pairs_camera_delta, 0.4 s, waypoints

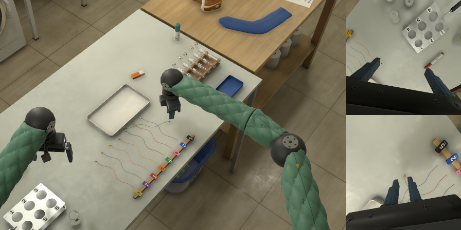R -10 -7 1884, -3 60 80, 26 78 -57, 22. L -406 144 1543, -3 60 80, -100 -4 -1, 110. Camera 1559, 3 -60 -80

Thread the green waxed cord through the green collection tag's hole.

R: position x=-5 y=+31 z=+34 rotation rx=-0.4 ry=+1.9 rz=+2.1 | L: position x=+0 y=+0 z=+0
